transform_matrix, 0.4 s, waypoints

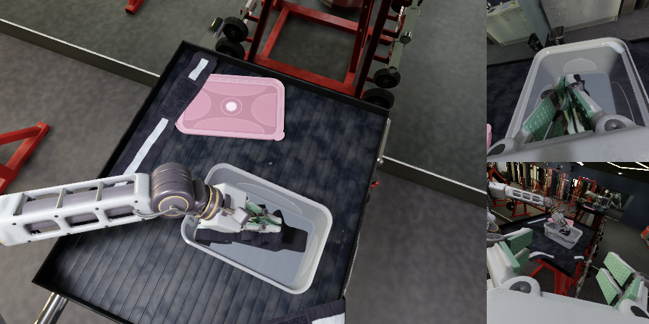R 304 -62 1534, 35 89 -29, 92 -38 -4, 112. L 512 443 1302, 66 -42 -62, -54 -84 0, 4. Camera 402 356 1956, 17 34 -93, 92 -39 2
right matrix: 0.145 0.924 0.355 0.304 0.258 -0.381 0.888 -0.062 0.955 -0.038 -0.293 1.534; gripper: 0.112
left matrix: 0.519 -0.544 0.660 0.512 -0.341 -0.839 -0.424 0.443 0.784 -0.005 -0.621 1.302; gripper: 0.004

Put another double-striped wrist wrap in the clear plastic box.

right matrix: 0.144 0.924 0.355 0.304 0.257 -0.381 0.888 -0.062 0.956 -0.037 -0.292 1.534
left matrix: 0.520 -0.544 0.658 0.521 -0.341 -0.839 -0.424 0.432 0.783 -0.004 -0.622 1.274; gripper: 0.000
